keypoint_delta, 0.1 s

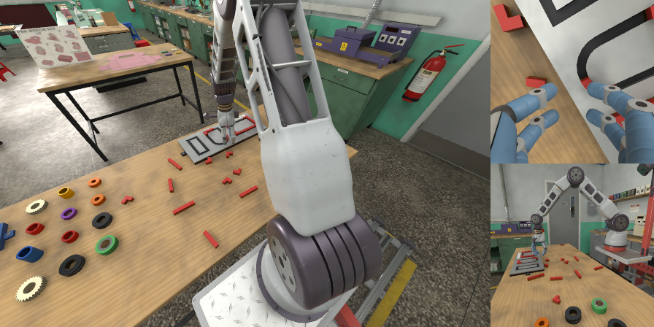R -79 513 635, 1 100 0, -19 0 98, 34, tips 18 -25 147, 18 26 147, -18 25 147, -18 -25 147. Base. Head -36 47. Camera 574, 0 74 68, 100 0 0

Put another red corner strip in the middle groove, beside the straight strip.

R523512462497500495512500505t500500500i500500500m500500500r500500500 B500500500 E501500
